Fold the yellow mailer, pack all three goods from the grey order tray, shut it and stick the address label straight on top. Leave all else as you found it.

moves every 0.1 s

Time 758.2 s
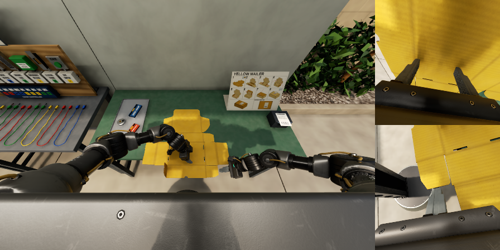C555 R551702300440580501501500600000e633603276 L506698324537593498501502600078e424616304 E500556

R498528498500500502500 L499509500500500500500
R497516500 L501507500
L501506499
L501506499
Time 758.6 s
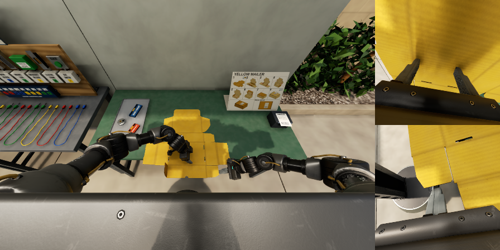C555 R551707300439579501501500600000e630607276 L506700324537593499501501600078e425616304 E500556

R500500500500500500500
hold
hold
hold
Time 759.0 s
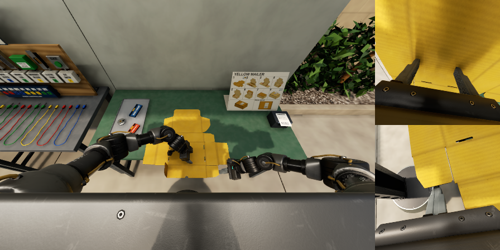C555 R551707300439579501501500600000e630607276 L506700324537593499501501600078e425617304 E500556

hold
hold
R499500501
hold
hold
